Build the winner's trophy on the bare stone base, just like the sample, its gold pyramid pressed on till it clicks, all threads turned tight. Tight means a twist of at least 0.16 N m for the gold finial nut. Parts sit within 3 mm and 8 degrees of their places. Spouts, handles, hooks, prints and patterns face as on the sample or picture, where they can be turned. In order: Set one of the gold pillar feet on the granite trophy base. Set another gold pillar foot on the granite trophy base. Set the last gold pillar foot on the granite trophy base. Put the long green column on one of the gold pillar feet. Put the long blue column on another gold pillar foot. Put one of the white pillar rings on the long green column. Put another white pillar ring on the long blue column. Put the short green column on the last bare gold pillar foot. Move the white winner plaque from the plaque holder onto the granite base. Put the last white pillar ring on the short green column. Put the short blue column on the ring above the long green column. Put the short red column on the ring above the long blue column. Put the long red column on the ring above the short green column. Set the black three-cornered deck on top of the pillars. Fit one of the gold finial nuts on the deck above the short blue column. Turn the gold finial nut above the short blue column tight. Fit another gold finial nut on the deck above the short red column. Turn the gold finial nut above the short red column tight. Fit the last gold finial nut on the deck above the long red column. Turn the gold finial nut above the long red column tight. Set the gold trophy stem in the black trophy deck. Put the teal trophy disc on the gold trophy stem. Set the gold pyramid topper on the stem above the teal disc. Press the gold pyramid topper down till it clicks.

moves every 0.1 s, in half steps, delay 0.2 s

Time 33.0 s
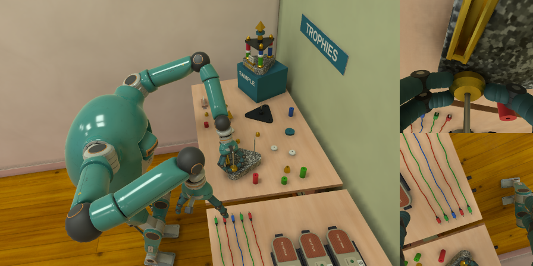C542 R480690372500600500402500522126t500425646i512574647m488574647e413648342 L512753465516591461593500538029t500526629i512479629m488480631e483651541

L500500500t500501500i500499500m500499500
Lt500502500i500498500m500498500
Lt500503500i500497500m500496500
L503498499t500504500i500496500m500495500
L503492499t500509503i500489504m500488503
L500476500t500507503
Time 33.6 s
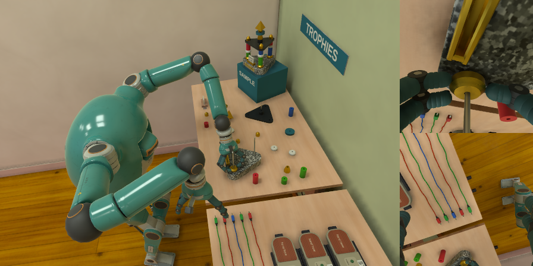C542 R480690372500600500402500522126t500425646i512574647m488574647e413648342 L512753465516591461593500538036t500530629i512476629m488476631e483651541

L500454500t500504503
L502428501i500496501
L501408503502504501500i500498501
L500398512506508501500
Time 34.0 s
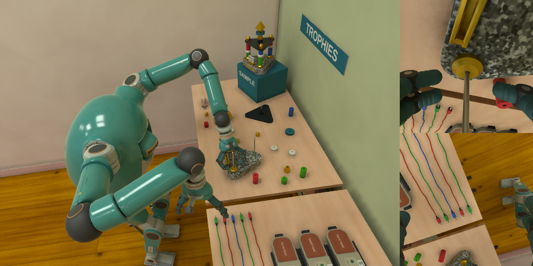C542 R480690372500600500402500522126t500425646i512574647m488574647e413648342 L512743465516591461592500538052t500536633i512467633m488466634e481646544

L500398525508508502500
L499408547507510504500
L498422570507510504500
L496450591510510503500
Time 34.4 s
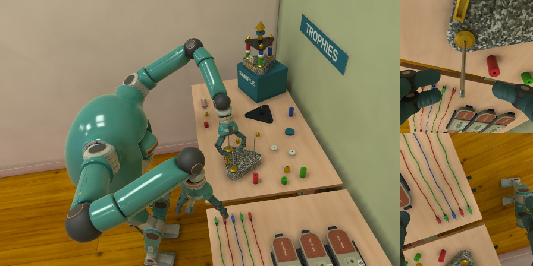C542 R480690372500600500402500522126t500425646i512574647m488574647e413648342 L512721471512593464595500532053t500536633i512465634m488466634e475638554

L496476603510510503500e462492573
L496498607507510504500e463504571
L496512607508510502500
L495524609510510503500
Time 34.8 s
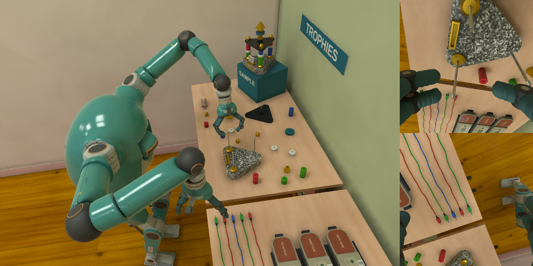C542 R480690372500600500402500522126t500425646i512574647m488574647e413648342 L511715493508595469597500525053t500536633i512465634m488466634e467636570

L497528606510510503500
L496536603510510503500
L495538605509510500500e466516545
L495538605509510500500
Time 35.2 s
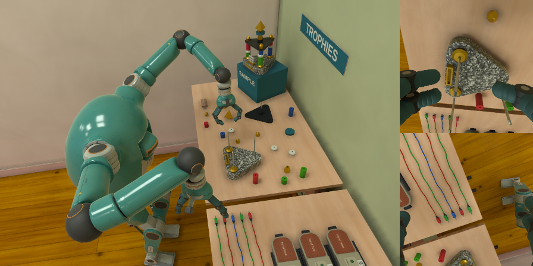C542 R480690372500600500402500522126t500425646i512574647m488574647e413648342 L510721517504597475599500517053t500536633i512465634m488466634e460641584

L494536602509510500500
L494538602508510502500
L496536603508510502500
L495536605511510501500
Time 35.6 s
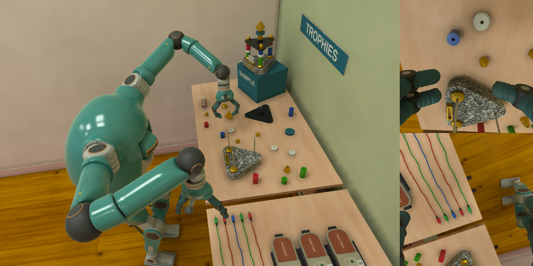C542 R480690372500600500402500522126t500425646i512574647m488574647e413648342 L509729540502598480600500509053t500536633i512465634m488466634e452645593

L495536605509510500500
L496538603509510500500e476510519
L494538602509510500500
L494536602510510499500
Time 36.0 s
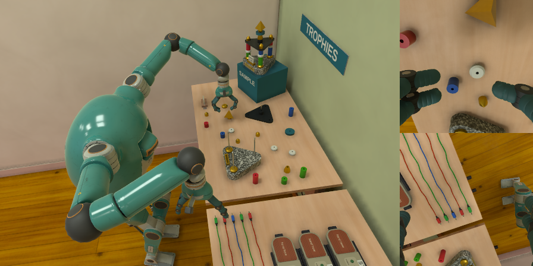C542 R480690372500600500402500522126t500425646i512574647m488574647e413648342 L508738563500599487600501502053t500536633i512465634m488466634e446649599

L495538605510510499500
L495538600509510500500
L495542600509510500500
L495544593510508499500
